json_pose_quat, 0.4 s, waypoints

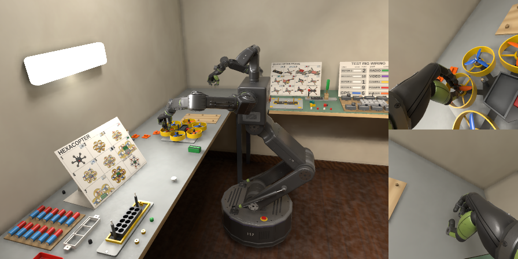R 399 -393 1009, 1 0 -100, 94 -34 1, 11, tips 17 29 106, 18 65 108, 6 44 74, -10 40 66, -21 39 59. L 557 199 886, 6 -3 -100, -88 46 -6, 15, tips 15 -32 124, 24 -62 125, 7 -62 125, -10 -40 66, -22 -39 59. Base. Camera -224 1731 1590, 33 -86 -39, -94 -33 -8
{"right": {"position": [0.399, -0.393, 1.009], "rotation": [0.001, 0.819, 0.574, 0.005], "gripper": 0.011, "thumb": [0.017, 0.029, 0.106], "index": [0.018, 0.065, 0.108], "middle": [0.006, 0.044, 0.074], "ring": [-0.010, 0.040, 0.066], "little": [-0.021, 0.039, 0.059]}, "left": {"position": [0.557, 0.199, 0.886], "rotation": [0.017, -0.518, 0.855, -0.027], "gripper": 0.015, "thumb": [0.015, -0.032, 0.124], "index": [0.024, -0.062, 0.125], "middle": [0.007, -0.062, 0.125], "ring": [-0.010, -0.040, 0.066], "little": [-0.022, -0.039, 0.059]}, "base": [0.000, 0.000, 0.000]}

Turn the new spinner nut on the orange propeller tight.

{"right": {"gripper": 0.010, "index": [0.017, 0.065, 0.108], "middle": [0.007, 0.044, 0.073]}, "left": {"position": [0.562, 0.186, 0.886], "rotation": [0.013, -0.518, 0.855, -0.028], "little": [-0.021, -0.039, 0.058]}}
